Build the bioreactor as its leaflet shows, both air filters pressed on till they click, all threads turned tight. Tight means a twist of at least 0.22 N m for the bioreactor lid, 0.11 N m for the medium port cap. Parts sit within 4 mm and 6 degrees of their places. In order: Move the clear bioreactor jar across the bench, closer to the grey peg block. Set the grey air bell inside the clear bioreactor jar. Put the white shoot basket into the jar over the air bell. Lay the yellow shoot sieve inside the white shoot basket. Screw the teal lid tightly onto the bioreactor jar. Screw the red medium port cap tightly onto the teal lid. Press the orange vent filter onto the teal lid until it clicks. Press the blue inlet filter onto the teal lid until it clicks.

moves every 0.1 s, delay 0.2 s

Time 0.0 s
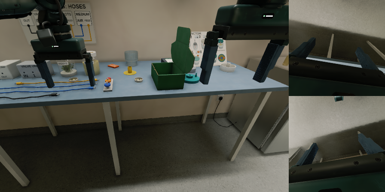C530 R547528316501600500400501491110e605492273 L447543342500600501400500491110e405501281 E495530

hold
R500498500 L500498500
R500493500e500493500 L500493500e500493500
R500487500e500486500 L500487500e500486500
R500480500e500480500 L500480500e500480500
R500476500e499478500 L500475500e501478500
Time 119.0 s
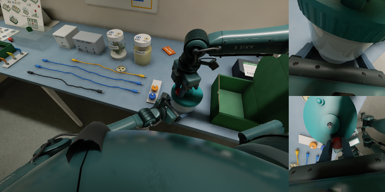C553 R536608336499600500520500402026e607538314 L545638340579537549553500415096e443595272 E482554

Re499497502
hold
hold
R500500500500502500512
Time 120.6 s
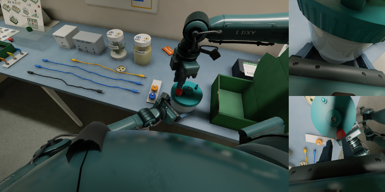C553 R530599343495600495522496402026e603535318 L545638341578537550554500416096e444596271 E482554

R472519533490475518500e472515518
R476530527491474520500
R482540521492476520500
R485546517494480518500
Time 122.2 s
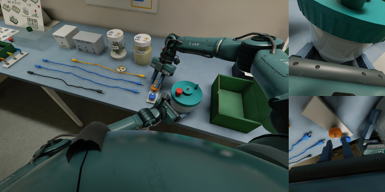C553 R512629361465585461574500433026e577557328 L545638340578537550554500416096e444596271 E482554

R499503499
R499503500500500499474
hold
R500503499
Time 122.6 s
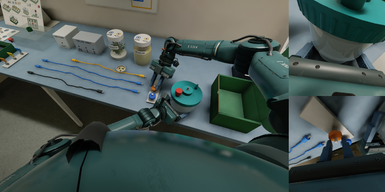C553 R512631361465585461574500433022e576558329 L545638341578537550554500416096e444596271 E482554

hold
hold
hold
R501498499
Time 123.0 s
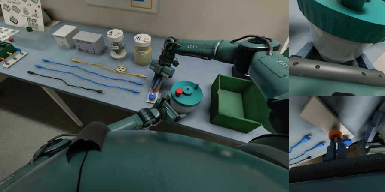C553 R511631361465585461574500433006e576558329 L545638341578537550554500416096e444596271 E482554

R501490499
R502476499500499500500
R506463498500497500500
R512454495500494500500
R516449493500491500500
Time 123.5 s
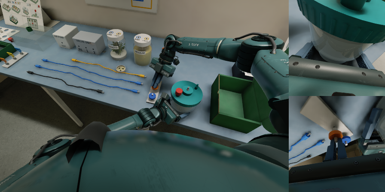C553 R512624361466585461575499433006e580553328 L545638340578537550554500416096e444596271 E482554

R519449492500488500500
R519448492501486499500
R522452491500485499500
R527457489500483500500
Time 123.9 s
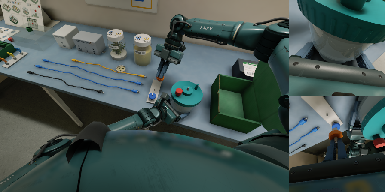C553 R519604358472586458583500444006e587544327 L545638341578537550554500416096e444596271 E482554

R535470485499483500500
R543484482498484500500
R549499480498485500500e529495482
R551509479498486500500
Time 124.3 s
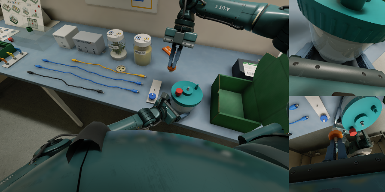C553 R532588353483586453594500465006e595539323 L545638340578537550554500416096e444596271 E482554

R546515480498489500500
R537517484499492500500
R525514490499495500500
R512507496
